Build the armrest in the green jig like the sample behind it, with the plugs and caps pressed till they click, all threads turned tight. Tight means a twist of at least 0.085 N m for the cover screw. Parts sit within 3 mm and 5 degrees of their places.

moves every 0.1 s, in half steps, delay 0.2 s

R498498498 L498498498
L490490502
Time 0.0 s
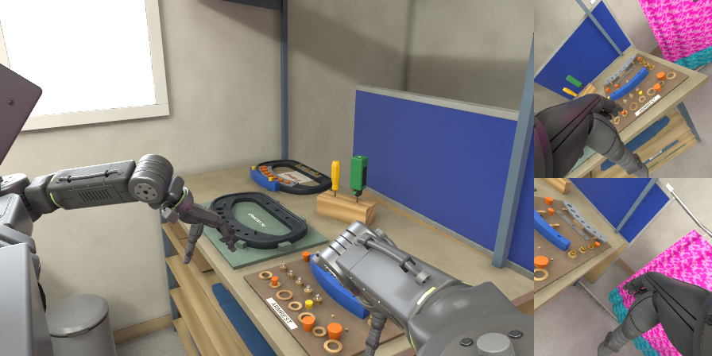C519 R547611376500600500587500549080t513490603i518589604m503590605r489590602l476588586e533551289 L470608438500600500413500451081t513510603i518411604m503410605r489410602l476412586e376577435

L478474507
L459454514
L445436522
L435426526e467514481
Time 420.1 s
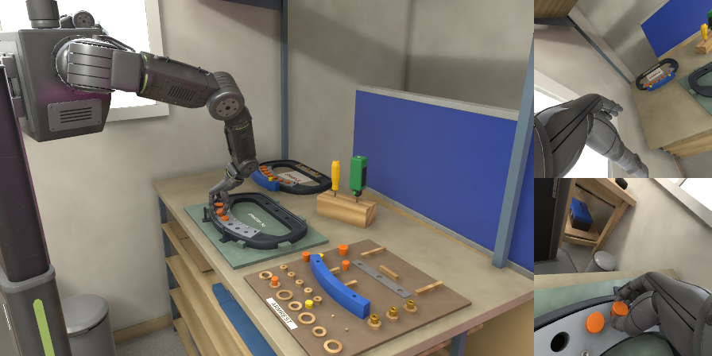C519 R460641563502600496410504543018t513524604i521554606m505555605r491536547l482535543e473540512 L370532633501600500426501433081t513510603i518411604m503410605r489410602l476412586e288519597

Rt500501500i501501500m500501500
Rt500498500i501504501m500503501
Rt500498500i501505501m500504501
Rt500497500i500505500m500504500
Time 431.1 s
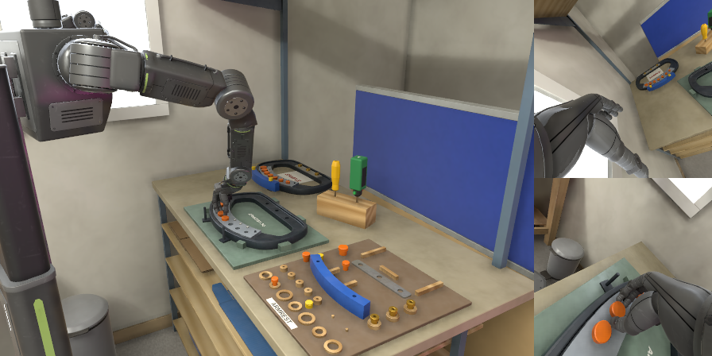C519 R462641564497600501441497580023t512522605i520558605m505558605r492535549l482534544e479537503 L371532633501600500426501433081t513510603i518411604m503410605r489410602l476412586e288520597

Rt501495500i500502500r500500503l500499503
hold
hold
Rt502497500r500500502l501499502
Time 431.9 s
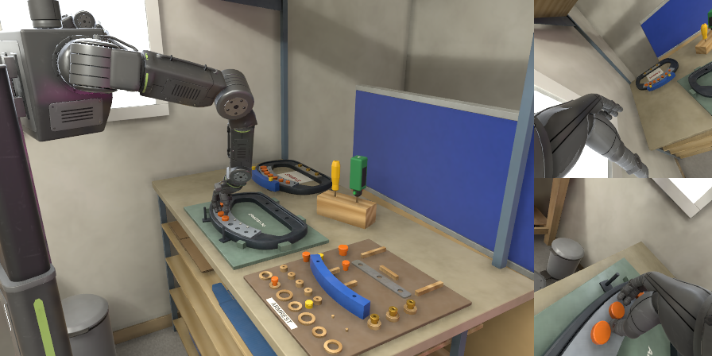C519 R462641564497600501441497580031t512519604i520562605m505562605r492534553l483532548e479537504 L371532633501600500426501433081t513510603i518411604m503410605r489410602l476412586e288520597

R498456496t502496500
R500456498t500499500r500500501l500500501
R498468498t499502500
Rl500501501
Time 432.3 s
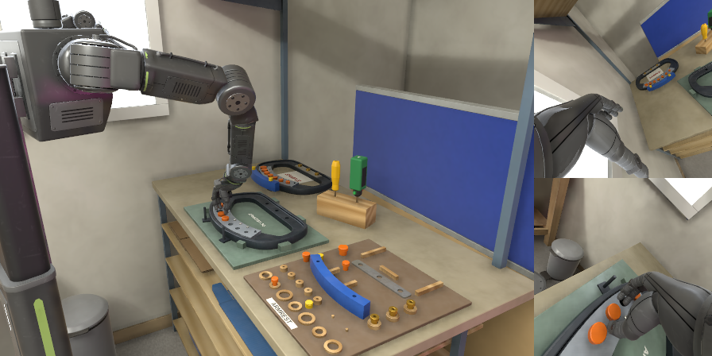C519 R462636564497600501441497580035t513514604i520562605m505562605r492534555l482532549e481532503 L371532633501600500426501433081t513510603i518411604m503410605r489410602l476412586e288520597

hold
hold
hold
R519494481500514498500t500501500
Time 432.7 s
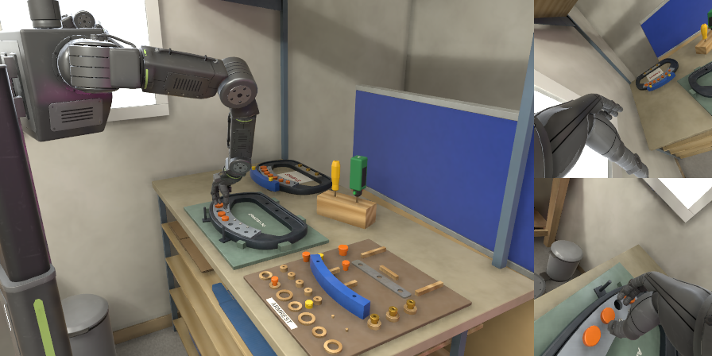C519 R462633564497600501441497580033t512516604i520562605m505562605r492534555l482533550e481530503 L371532633501600500426501433081t513510603i518411604m503410605r489410602l476412586e288520597

R539490463500528498500t500504499i500499500m500498499
R558486448498542498500t500501500m501500500
R566484438498548498500t500503500m500498500
R571484435498552498500t500498501m500501501
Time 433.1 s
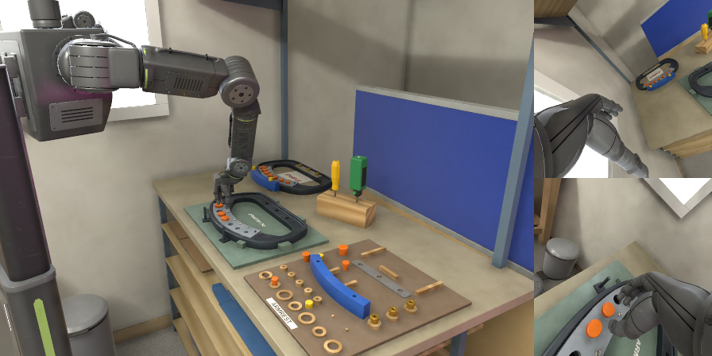C519 R466632560498600501450498586030t513519604i520561605m505561605r492534555l482533550e484529497 L371532633501600500426501433081t513510603i518411604m503410605r489410602l476412586e288520597

R573484433498554498500
R575484433498554498500t500498500m500501500
R575486433498554496500
R573488433500554498500
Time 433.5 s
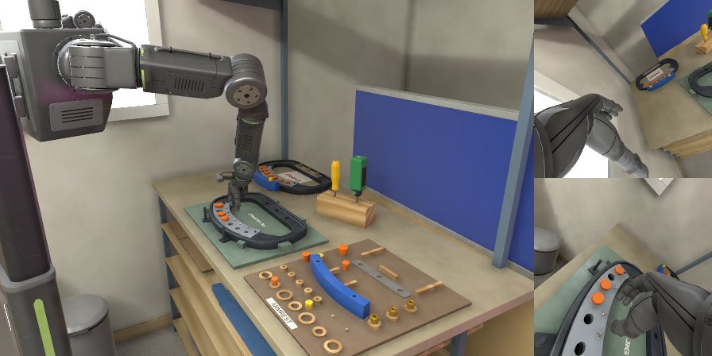C519 R479630549499600500479500598032t512517605i520561605m505562605r492534555l482533550e489528483 L371532633501600500426501433081t513510603i518411604m503410605r489410602l476412586e287520597

R573490433500554498500
R573492431500554500500
R575492431500554500500
R575494433500554500500
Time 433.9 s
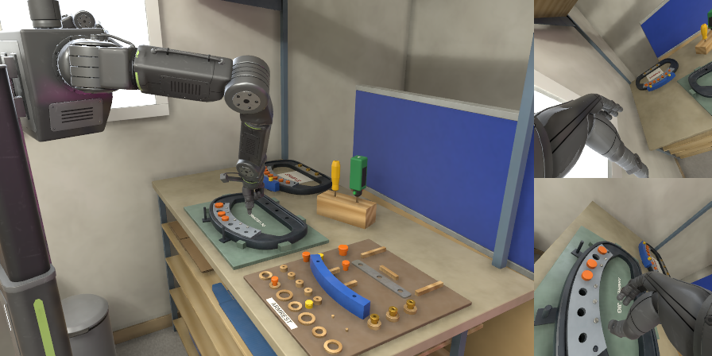C519 R488628540500600500504500600032t512517604i520561605m505562605r492534555l482533550e491528468 L371532633501600500426501433081t513510603i518411604m503410605r489410602l476412586e287520597

R575496433500554500500
R575496433500554498500
R573498433500554498500
R573498433500554498500e490506452
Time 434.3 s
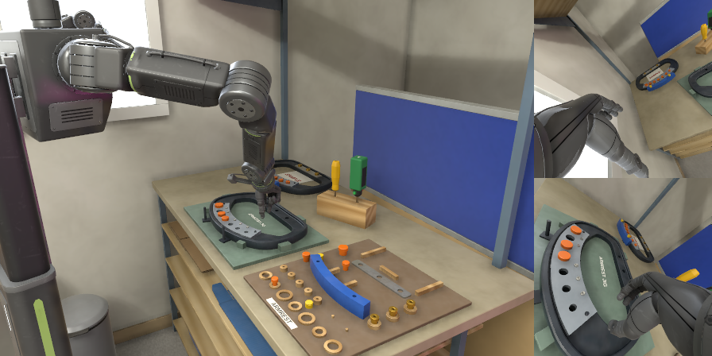C519 R501628529500600500536500593032t512517604i520561605m505562605r492534555l482533550e490530456 L371532633501600500426501433081t513510603i518411604m503410605r489410602l476412586e288520597

R573500433500554500500e490504458
R575500433500556500500e489504462
R575500433500556500500e491506470
R575502433500556498500
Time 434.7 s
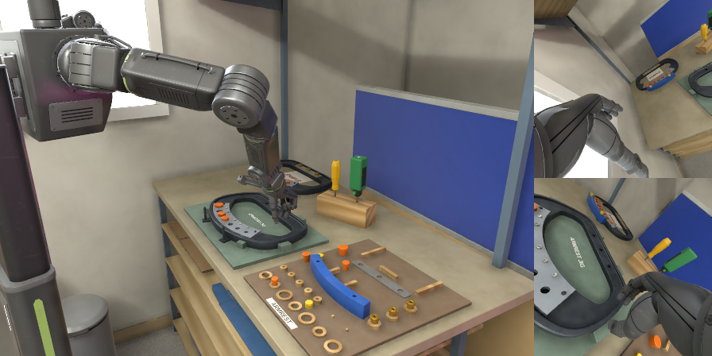C519 R511628520500600500558500581032t512517604i520561605m505562605r492534555l482533550e488531449 L371532633501600500426501433081t513510603i518411604m503410605r489410602l476412586e288519597

R573502433500554498500
R573502433500554498500
R573504433500554500500
R577504431500554500500
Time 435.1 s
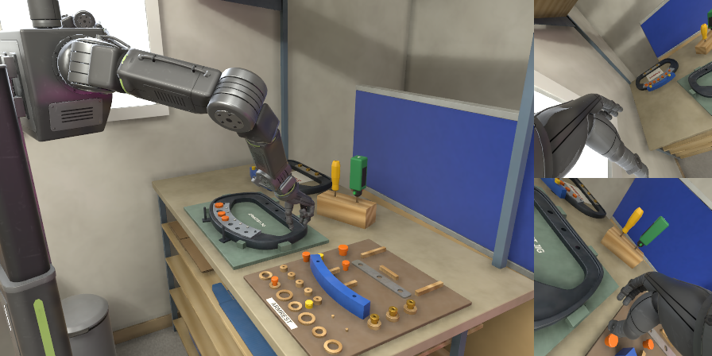C519 R523628510500600500579500561032t512517604i520561605m505562605r492534555l482533550e487532445 L371532633501600500426501433081t513510603i518411604m503410605r489410602l476412586e288519597

R581506427500554500500
R583506425500554498500e502504508
R583506425500554498500
R583508425498554498500
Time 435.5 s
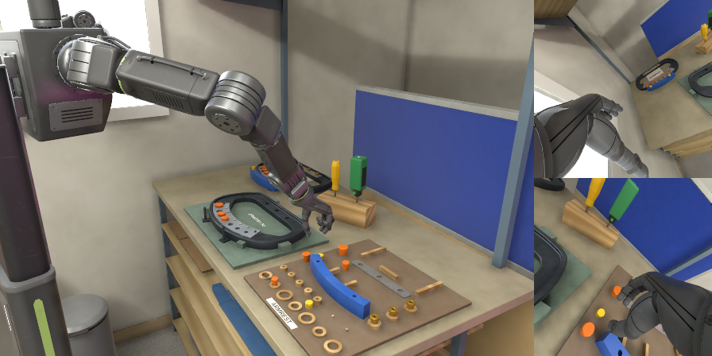C519 R537629498500600501595500532032t512517604i520561605m505562605r492534555l482533550e486533444 L371532633501600500426501433081t513510603i518411604m503410605r489410602l476412586e288519597

R579512429500554500500
R562524444500550500500
R541534462500542500500
R521530479500528498500
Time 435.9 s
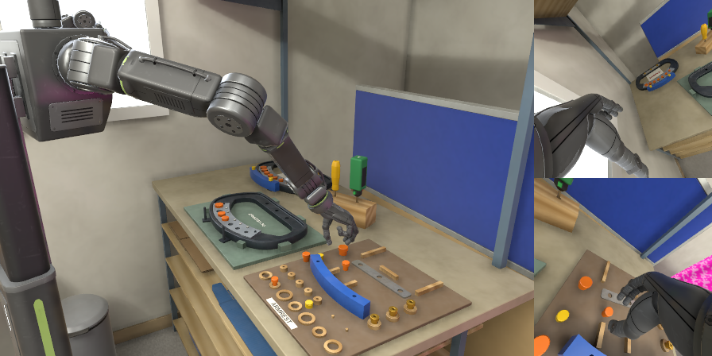C519 R549632488500600501600500505032t512517604i520561605m505562605r492534555l482533550e487535447 L371532633501600500426501433081t513510603i518411604m503410605r489410602l476412586e288519597

R508518490498516498500
hold
hold
R498500498
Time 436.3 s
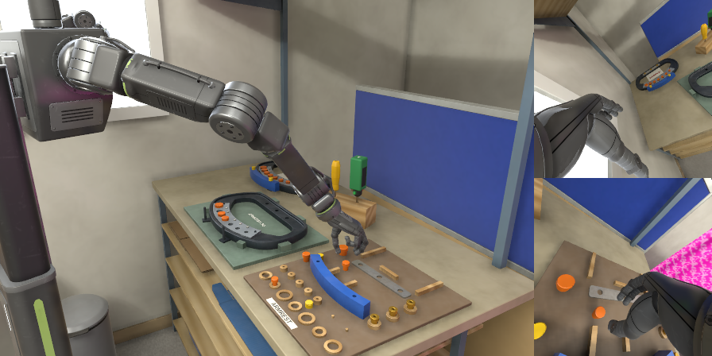C519 R551635486500600500600500495032t512517604i520561605m505562605r492534555l482533550e487539451 L371532633501600500426501433081t513510603i518411604m503410605r489410602l476412586e288519597

hold
R498502500
R498516508
R499532516
R499542518
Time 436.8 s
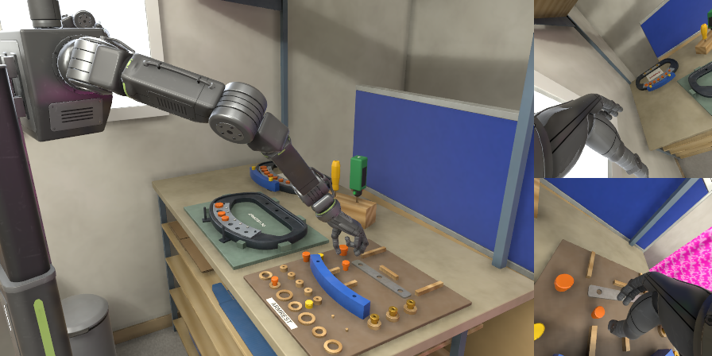C519 R551636487500600500600500495032t512517604i520561605m505562605r492534555l482533550e487539451 L371532633501600500426501433081t513510603i518411604m503410605r489410602l476412586e288519597

R499544516
R500540510
R498534506
R498522502
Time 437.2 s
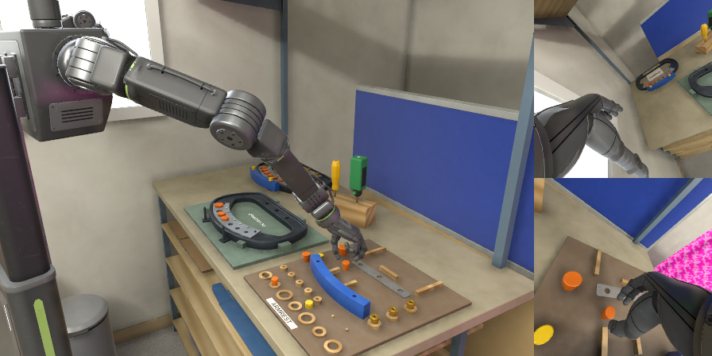C519 R551643489500600500600500495032t512517604i520561605m505562605r492534555l482533550e486545457 L371532633501600500426501433081t513510603i518411604m503410605r489410602l476412586e288519597

hold
hold
hold
hold
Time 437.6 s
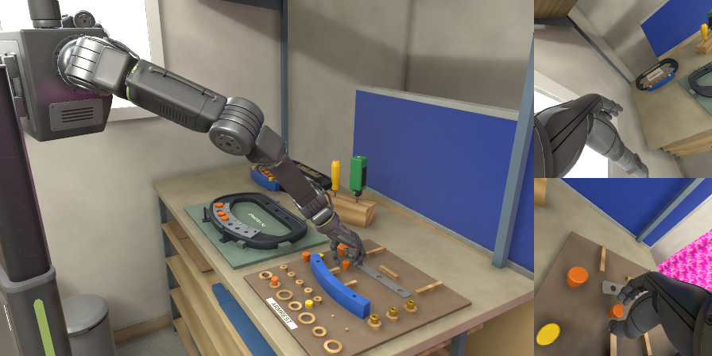C519 R551645490500600500600500495032t512517604i520561605m505562605r492534555l482533550e485548459 L371532633501600500426501433081t513510603i518411604m503410605r489410602l476412586e288519597

Rt500505500i500496500m500495500
hold
hold
Rt500504500i500496500m500495500
Rt500503500m500495500
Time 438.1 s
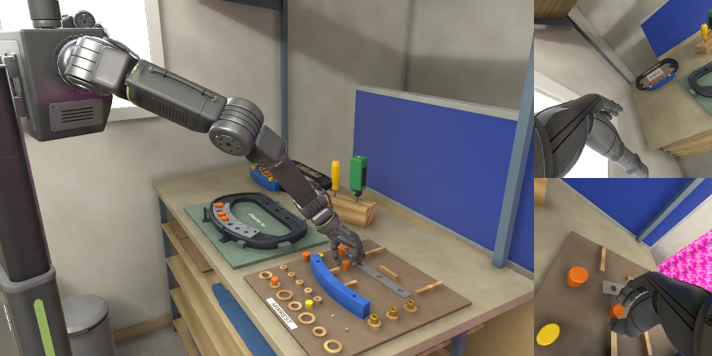C519 R551645490500600500600500495023t513521604i520558605m505557605r492534555l482533550e485548459 L371532633501600500426501433081t513510603i518411604m503410605r489410602l476412586e288519597

Rt500503500i500497500m500495500
Rt500503500i500496500m500495500
Rt500504500m500495500
Rt500499500i500496500m500497500
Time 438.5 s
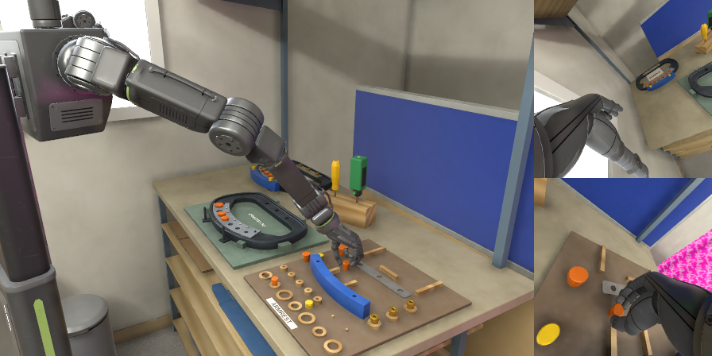C519 R551645490500600500600500495016t513524604i520553605m505552605r492534555l482533550e485548459 L371532633501600500426501433081t513510603i518411604m503410605r489410602l476412586e288519597

Rt500502499i500501500m500499499
Rt500507498i499499499m500498498r500500499l500500499
Rt501512497i499498499m500496498r500500497l500500498
Ri499496499
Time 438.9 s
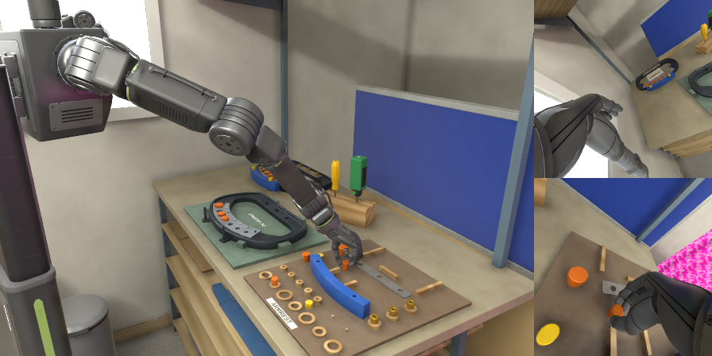C519 R551645490500600500600500495015t513524604i520553605m505551605r492534555l482533550e485548459 L371532633501600500426501433081t513510603i518411604m503410605r489410602l476412586e288519597

Ri500495499m500495498l501500498
Rt500508498r499500498l501500498
Rr499500498
Rr500500498l500500498
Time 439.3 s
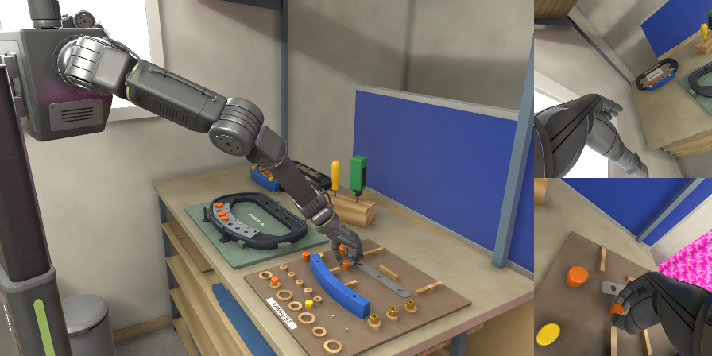C519 R551645490500600500600500495013t513526604i520553605m505551605r492534552l483533547e485548459 L371532633501600500426501433081t513510603i518411604m503410605r489410602l476412586e288519597

hold
Rr500500498l500500498
R498486498e506484498
R498460498
R494438502500498500500r500501498l500501499
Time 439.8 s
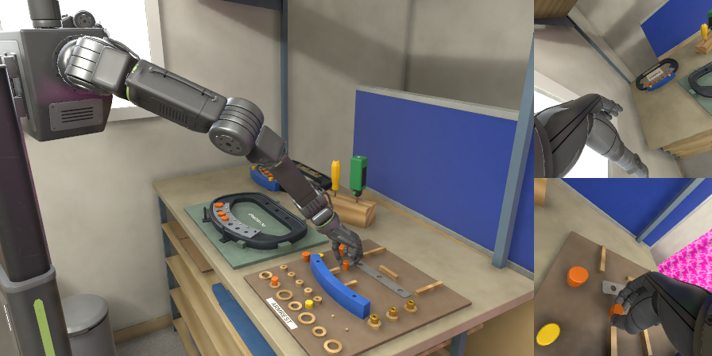C519 R551645490500600500600500495013t513526604i520552605m505551605r492534549l482533545e485547459 L371532633501600500426501433081t513510603i518411604m503410605r489410602l476412586e288519597

R486428507502492500500
R475432513500482502500
R465444519500470502500
R455456526500458502500r500501499l500501499
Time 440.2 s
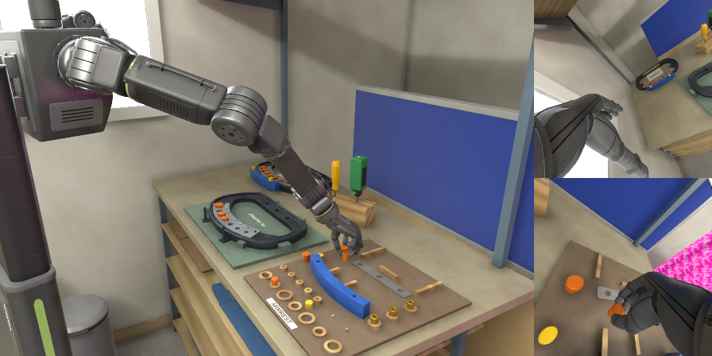C519 R549636491501600500600499498013t513526604i520552605m505551605r492535548l482534544e487539453 L371532633501600500426501433081t513510603i518411604m503410605r489410602l476412586e288519597

R449466532502452500500
R445472536502448500500
R441476536502448500500
R439478536500446502500e499476478
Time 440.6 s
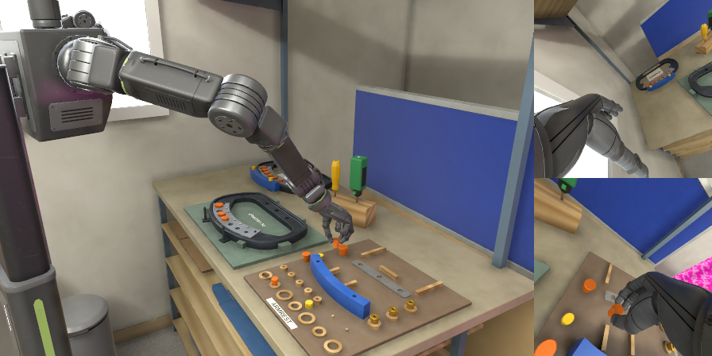C519 R542630495500600500598500521013t513526604i520552605m505551605r492536547l482535543e487534446 L371532633501600500426501433081t513510603i518411604m503410605r489410602l476412586e288519597

R439480538500446502500e499476482
R439482538502446502500e500478488
R441486538502448500500
R441488536502448500500
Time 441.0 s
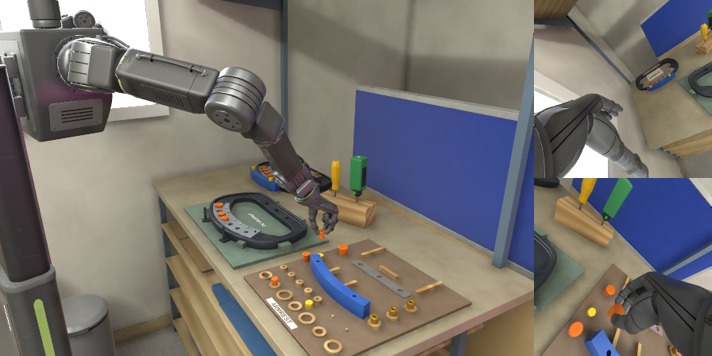C519 R533626501500600500588500548013t513526604i520552605m505551605r492536547l482535543e486531442 L371532633501600500426501433081t513510603i518411604m503410605r489410602l476412586e288519597

R441490536500448500500
R441492536500448500500
R441494538500448500500
R439498538500446500500
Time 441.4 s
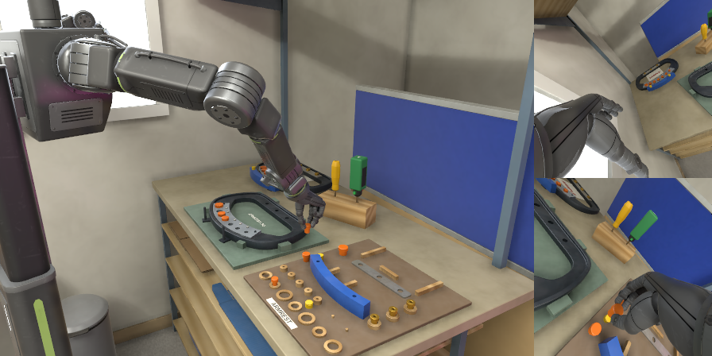C519 R524625507500600500571500570013t513526604i520552605m505551605r492536547l482535543e486528441 L371532633501600500426501433081t513510603i518411604m503410605r489410602l476412586e288519597

R441498538500446500500
R441498536502446502500
R441498536502448502500
R441498536502448502500
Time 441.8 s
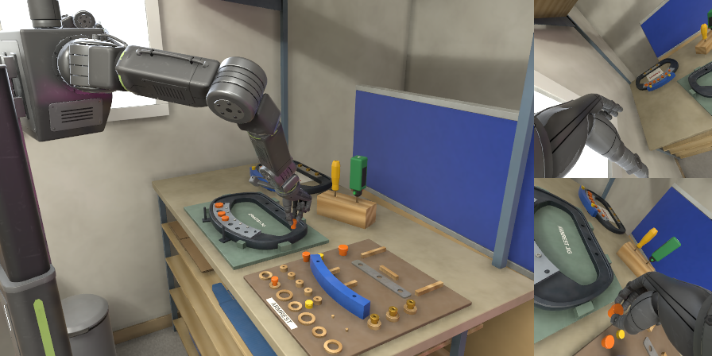C519 R515625513500600500548500588013t513526604i520552605m505551605r492536547l482535543e488526444 L371532633501600500426501433081t513510603i518411604m503410605r489410602l476412586e288519597

R441500536500448500500
R439500538500448500500
R439502538500448500500
R441502538500448500500
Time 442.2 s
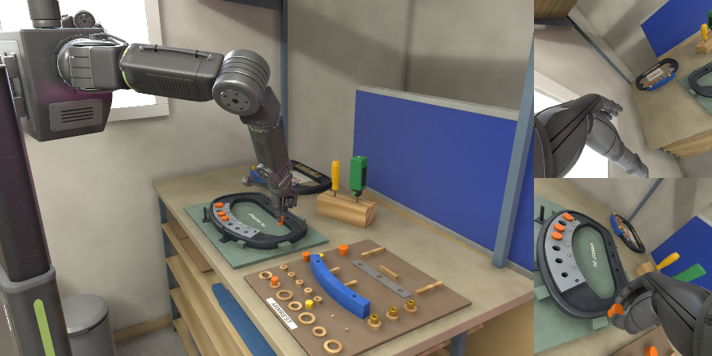C519 R506625519500600500522500597013t513526604i520552605m505551605r492536547l482535543e490524451 L371532633501600500426501433081t513510603i518411604m503410605r489410602l476412586e288519597

R441504536500446500500
R441506536500448498500
R437508536502448494500
R435510538504450488500
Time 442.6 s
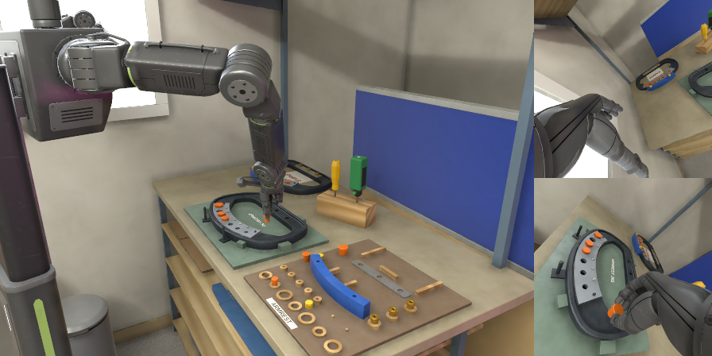C519 R496626525501600500491500600013t513526604i520552605m505551605r492536547l482535543e491521459 L371532633501600500426501433081t513510603i518411604m503410605r489410602l476412586e288519597

R433512537509452484500
R432514539509452482500
R433514537511452480500
R435518538511452480500
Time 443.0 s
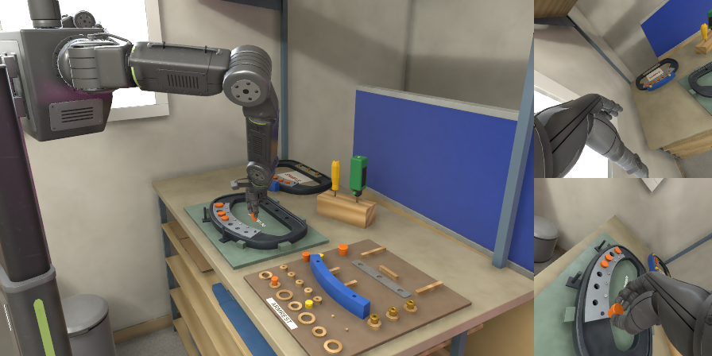C519 R487627531507600504468498595013t513526604i520552605m505551605r492536547l482535543e491524465 L371532633501600500426501433081t513510603i518411604m503410605r489410602l476412586e288519597

R437522534511452480500
R447530528511454480500
R461538519509458482500
R476536511509466486500
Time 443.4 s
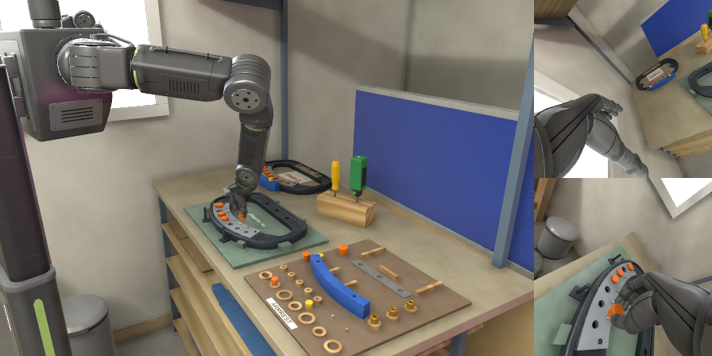C519 R478631537515598512445498584013t513526604i520552605m505551605r492536547l482535543e491528469 L371532633501600500426501433081t513510603i518411604m503410605r489410602l476412586e288519597

R488526504504478490500
hold
hold
hold
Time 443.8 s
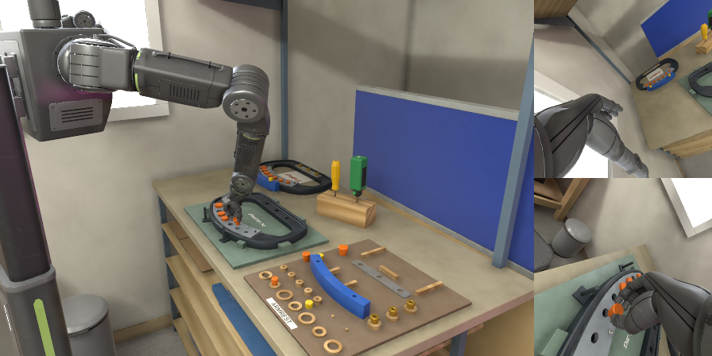C519 R475635539519596518433500574013t513526604i520552605m505551605r492536547l482535543e490533471 L371532633501600500426501433081t513510603i518411604m503410605r489410602l476412586e288519597

hold
R500506498498500502500
R500512500496500504500
R498514498
R496512496498500504500
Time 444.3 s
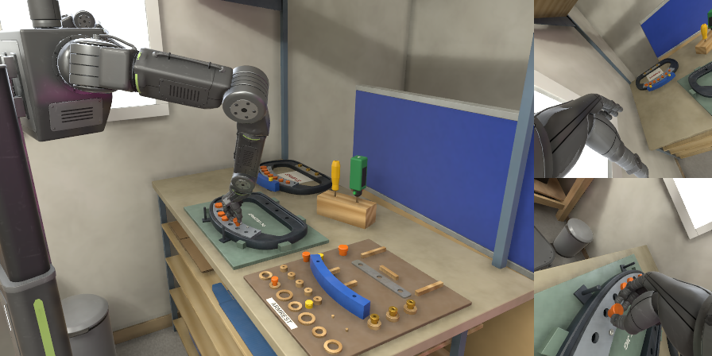C519 R475636539519597517433500574013t513526604i520552605m505551605r492536547l482535543e490533472 L371532633501600500426501433081t513510603i518411604m503410605r489410602l476412586e287519597

R496508496496500508500
R498504496490500512500t501509498
R502502502481500521500
R508502504475500527500
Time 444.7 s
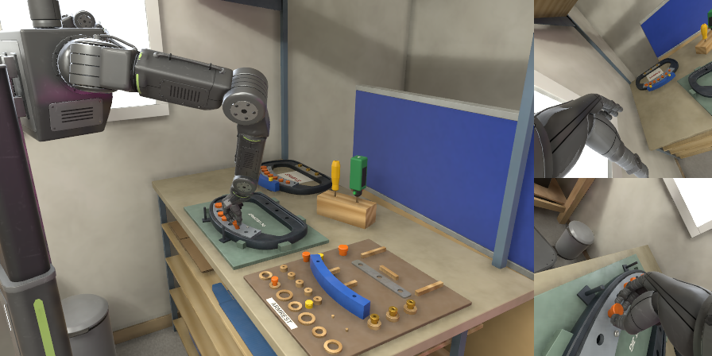C519 R475638539515598514433500574013t513526604i520552605m505551605r492536547l482535543e489534475 L371532633501600500426501433081t513510603i518411604m503410605r489410602l476412586e287519597

R512502508475500527500e489492572
R512506508477500523500e486502554
R508510504483500515500e489516532
R504514500
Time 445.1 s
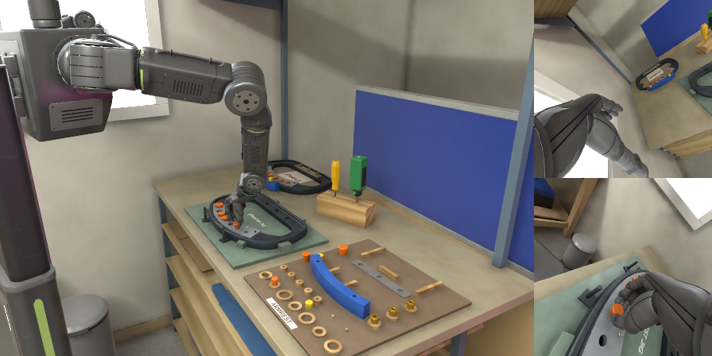C519 R476639540502600502433500574013t513526604i520552605m505550605r492536547l482535543e488532485 L371532633501600500426501433081t513510603i518411604m503410605r489410602l476412586e288520597

R502512498
hold
hold
hold
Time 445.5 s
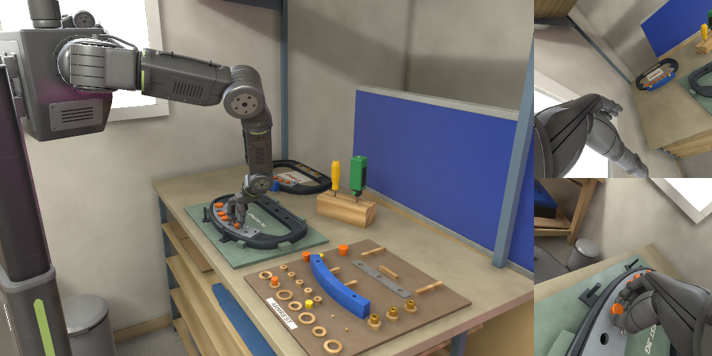C519 R476641540498600498433500574013t513526604i520552605m505551605r492536547l482535543e487534487 L371532633501600500426501433081t513510603i518411604m503410605r489410602l476412586e287520597

Rt501509497m500496499
hold
Rt501507498i499497499m500497499
Rt500502500i500499500m500499500
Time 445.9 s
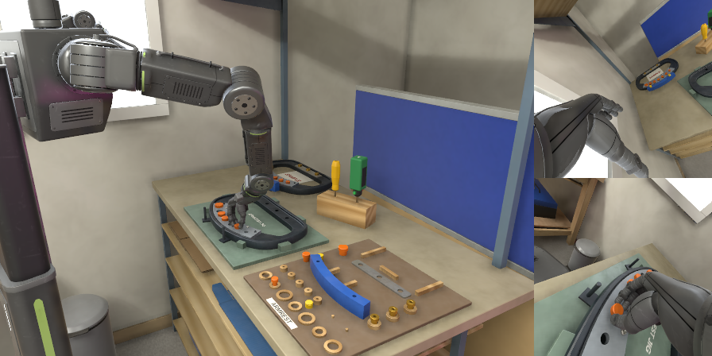C519 R476641540498600498433500574013t513526604i520552605m505551605r492536547l482535543e487534487 L371532633501600500426501433081t513510603i518411604m503410605r489410602l476412586e287520597

Rt500499500i500501500m500500499
Rt500499500i500501500m500501500
Rt500498500i500502500m500502500
Rt500498500i500503500m500503500
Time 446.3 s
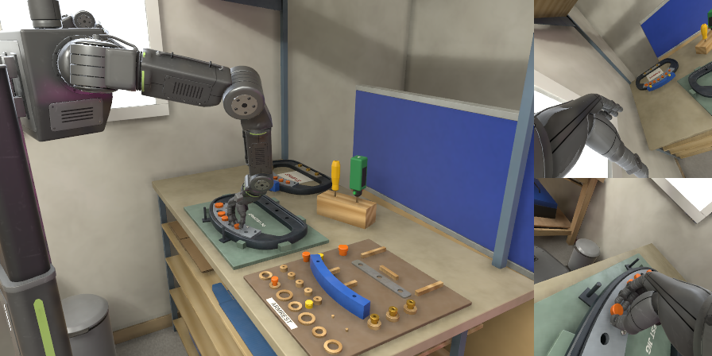C519 R476641540498600498433500574016t513524605i520553605m505552605r492536547l482535543e487534487 L371532633501600500426501433081t513510603i518411604m503410605r489410602l476412586e287520597

Rt500495500i500505500m500507500r500499501l500500501
Rt500496500r500498503l500500502
Rr500498505l500499503
Rl501498505
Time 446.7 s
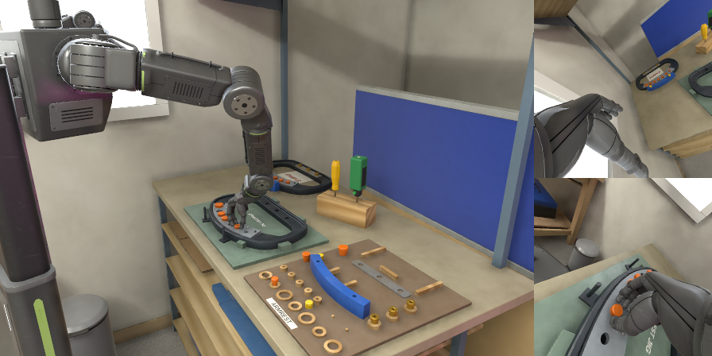C519 R476641540498600498433500574025t513520605i520558605m505557605r492535548l481535544e487534487 L371532633501600500426501433081t513510603i518411604m503410605r489410602l476412586e287520597

Rl500499503
Rr500500502l500500502
R500498498l500500501
R500486498r500500502l500500501
R500474498r500500503l501499502e507484484
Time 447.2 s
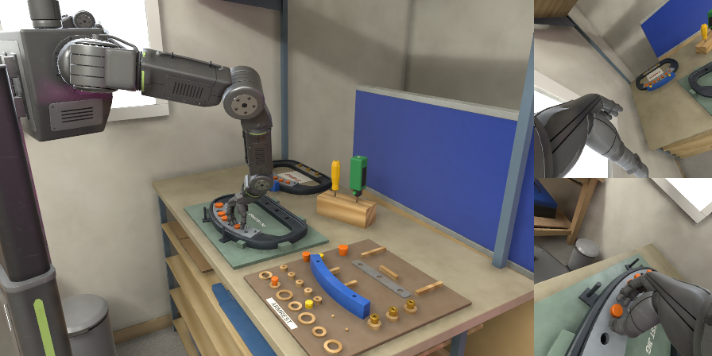C519 R476641540498600498433500574027t513519605i520559605m505559605r492534553l482534548e487534487 L371532633501600500426501433081t513510603i518411604m503410605r489410602l476412586e287519597

R500460496r500500502e511476476
R498454496e513474474
R500462496e509474484
hold
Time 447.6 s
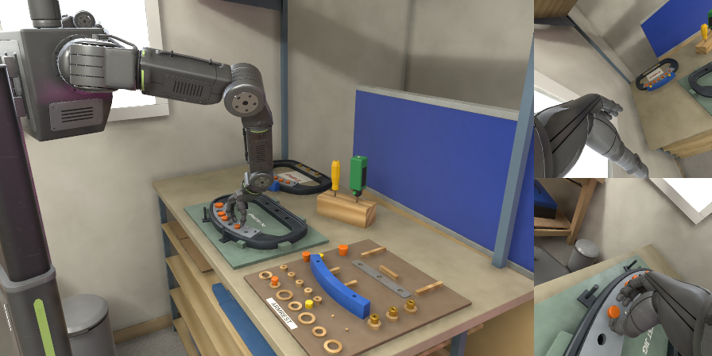C519 R476637540498600498433501574027t513519605i520559605m505559605r492534555l482533550e488531485 L371532633501600500426501433081t513510603i518411604m503410605r489410602l476412586e287519597

hold
hold
hold
R507494476502500500500t500499500i500502500m500502500
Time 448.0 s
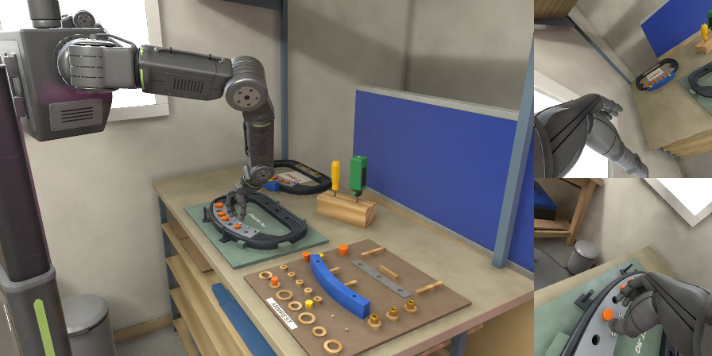C519 R476633540498600498433500574027t513519605i520559605m505559605r492534555l482533550e489529484 L371532633501600500426501433081t513510603i518411604m503410605r489410602l476412586e287519597

R518488453e510496446
R533480421504500498500m500501500e513494408
R544478398504500498500e511496380
R551478380e503500366
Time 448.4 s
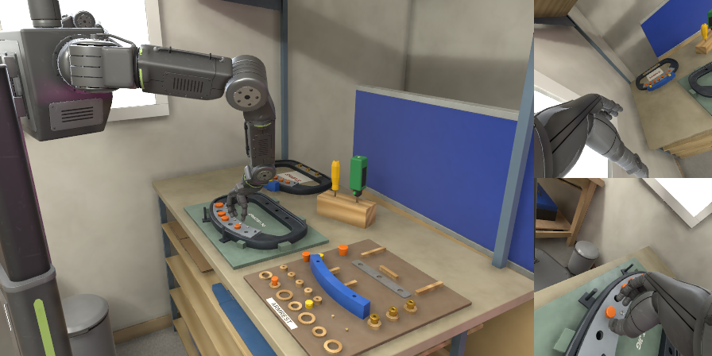C519 R478632535498600499433500574029t513519605i520560605m505561605r492534555l482533550e490528477 L371532633501600500426501433081t513510603i518411604m503410605r489410602l476412586e287520597

R555482372502500498500e493508362
R557488368e481514361
R559494366e475518375
R559500362e472514393
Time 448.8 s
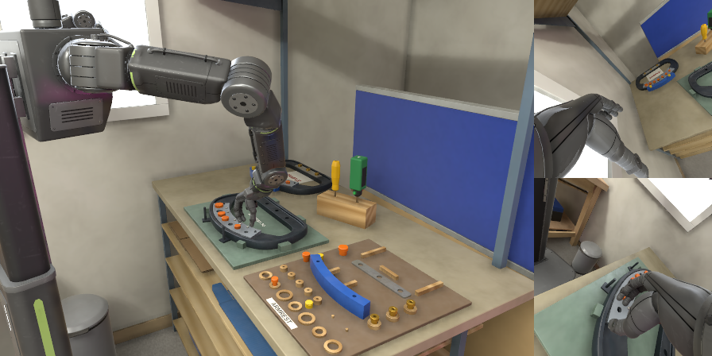C519 R488629514499600501433499574029t513518605i520561605m505560605r492534555l482533550e490528456 L371532633501600500426501433081t513510603i518411604m503410605r489410602l476412586e287520597

R559502362
R559506364
R557508366
R553514374
